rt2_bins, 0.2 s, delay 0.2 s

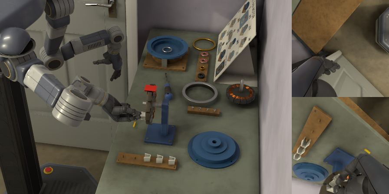R 454 -105 934, 100 5 -4, -5 26 -96, 0, tips 15 38 123, 16 55 125, 6 44 70, -10 40 62, -21 39 56. L 187 423 743, -71 19 -68, -69 1 72, 96, tips 15 12 123, 21 -106 124, 4 -106 125, -12 -107 122, -28 -104 102. Base. Camera 719 -1451 2082, -14 78 -61, 99 17 0

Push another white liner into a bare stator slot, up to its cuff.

0 130 127 129 128 128 128 255 127 126 128 128 129 128 128 128 126 128 128 127 127 128 127 128 128 128 128 128 128 0 128 128 128 128 128 128 128 128 128 128 128 128 128 128 128 128 128 128
